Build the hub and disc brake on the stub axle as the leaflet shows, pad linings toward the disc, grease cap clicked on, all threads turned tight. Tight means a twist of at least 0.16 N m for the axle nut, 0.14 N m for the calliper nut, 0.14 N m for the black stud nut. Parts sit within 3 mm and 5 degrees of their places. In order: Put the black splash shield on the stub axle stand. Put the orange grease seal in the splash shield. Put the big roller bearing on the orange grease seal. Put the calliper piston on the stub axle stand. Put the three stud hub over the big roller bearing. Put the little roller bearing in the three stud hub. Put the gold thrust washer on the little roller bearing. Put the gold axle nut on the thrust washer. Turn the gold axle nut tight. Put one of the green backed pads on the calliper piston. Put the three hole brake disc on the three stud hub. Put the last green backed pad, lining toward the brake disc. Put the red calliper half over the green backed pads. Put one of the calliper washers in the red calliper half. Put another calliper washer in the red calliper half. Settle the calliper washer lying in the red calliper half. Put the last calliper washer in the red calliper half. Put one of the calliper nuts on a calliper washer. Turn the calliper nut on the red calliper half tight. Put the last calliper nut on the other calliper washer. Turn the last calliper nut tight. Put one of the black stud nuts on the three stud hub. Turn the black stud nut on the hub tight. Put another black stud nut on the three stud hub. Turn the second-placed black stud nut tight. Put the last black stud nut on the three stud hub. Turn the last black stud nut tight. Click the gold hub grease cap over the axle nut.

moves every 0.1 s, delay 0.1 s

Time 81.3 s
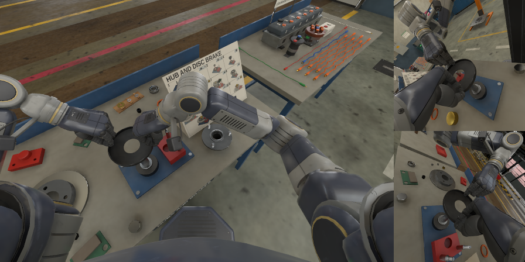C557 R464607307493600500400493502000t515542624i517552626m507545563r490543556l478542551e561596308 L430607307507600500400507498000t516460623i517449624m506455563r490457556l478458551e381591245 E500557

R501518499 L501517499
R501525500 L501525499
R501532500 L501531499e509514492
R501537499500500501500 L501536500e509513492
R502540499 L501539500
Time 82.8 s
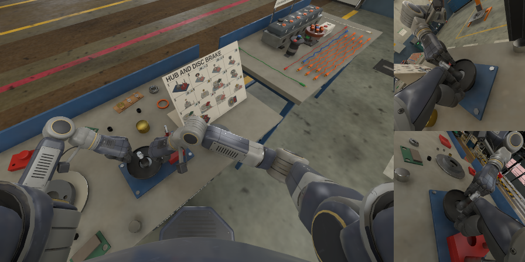C557 R464645308492600499400492502000t515542624i517552626m507545563r490543556l478542551e567614291 L430645308507600500400507498000t516460623i517450624m506455563r490457556l478458551e392607237 E500557

hold
hold
R502499500
hold
hold
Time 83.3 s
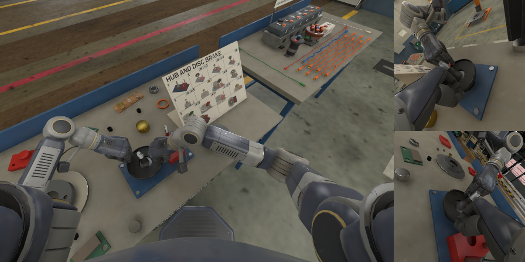C557 R464645308492600499400492502000t515542624i517552626m507545563r490543556l478542551e567613291 L430645308507600499400507499000t516460623i517450624m506455563r490457556l478458551e392607237 E500557

R502499499
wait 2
R501499499500500499500 L499499499499500500500
R500500500499500498500 L499501500498500499500
R500504500 L499505500
R501507500 L500508499
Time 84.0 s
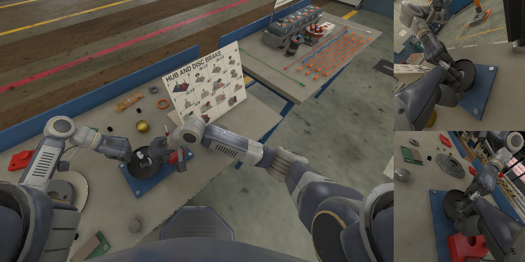C557 R464645308494600498400494502000t515542624i517552626m507545563r490543556l478542551e566613292 L430645308508600498400508498000t516460623i517450624m506455563r490457556l478458551e392607238 E500557

R502509499 L500508499
R502508499 L501507499
R502505499 L501504498
hold
L500499499
